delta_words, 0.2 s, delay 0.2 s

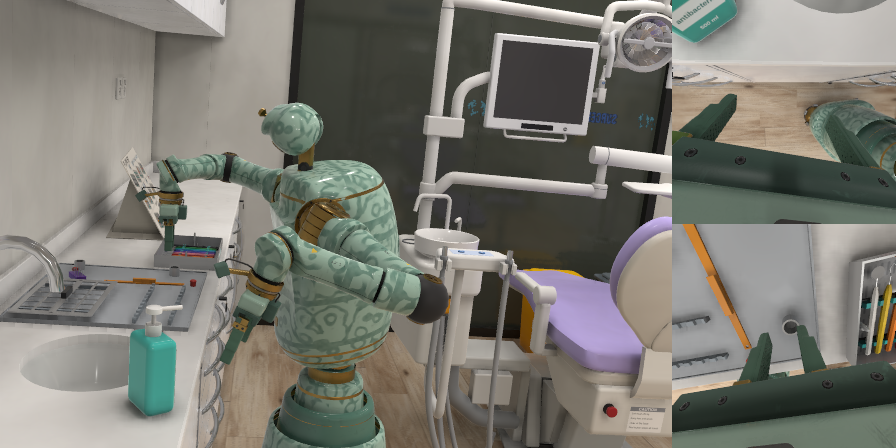R -426 502 2024, 1 100 1, -11 -1 99, 32. L -147 519 1343, -34 94 4, 13 0 99, 110. Base. Camera 600, 2 19 98, 100 -9 0

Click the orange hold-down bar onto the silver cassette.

R left 12 up 4 near 85 tipaway 0 L right 0 B500500500
